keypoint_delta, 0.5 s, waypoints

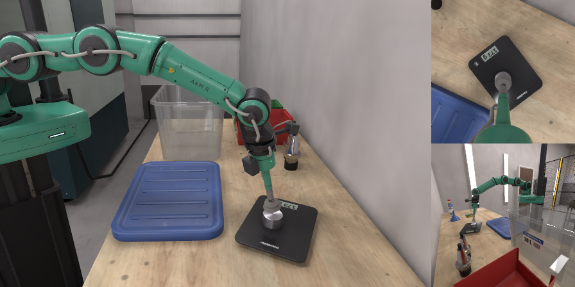R 141 417 586, 23 96 12, 52 -2 -86, 40. Camera 489, 0 39 92, 100 0 0

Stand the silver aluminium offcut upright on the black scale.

R486442491500499502500501502
